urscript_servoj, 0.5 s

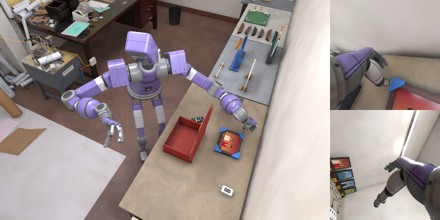R joints 52 75 -18 132 -3 -36 32, 557 -280 374, 93 -28 -23, 36 67 65, 96, tips 15 -12 123, 24 105 124, 6 106 125, -10 40 66. L joints 62 52 -18 75 16 -102 83, 498 566 66, 0 0 -100, 6 -100 0, 42, tips 15 -18 124, 24 -75 125, 6 -75 125, -10 -40 66. Torso joints 437. Base. Camera 1137 -192 1269, -61 18 -77, 27 96 1
servoj([0.9159, 1.3092, -0.3226, 2.3088, -0.0476, -0.6294, 0.5577]) # right
rq_move(0) # right
set_thumb([0.015, -0.012, 0.123]) # right
set_index([0.024, 0.105, 0.124]) # right
set_middle([0.006, 0.106, 0.125]) # right
set_ring([-0.010, 0.040, 0.066]) # right
servoj([1.0890, 0.9028, -0.3119, 1.3100, 0.2740, -1.7881, 1.4501]) # left
rq_move(144) # left
set_thumb([0.015, -0.018, 0.124]) # left
set_index([0.024, -0.075, 0.125]) # left
set_middle([0.006, -0.075, 0.125]) # left
set_ring([-0.010, -0.040, 0.066]) # left
set_torso([0.437])
set_base([0.000, 0.000, 0.0000])

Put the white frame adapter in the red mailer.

servoj([0.9581, 1.1787, -0.4597, 2.2896, 0.4210, -1.0742, 0.7606]) # right
servoj([1.0873, 0.9016, -0.3127, 1.3080, 0.2734, -1.7861, 1.4508]) # left
rq_move(143) # left
set_base([0.000, 0.000, 0.0001])
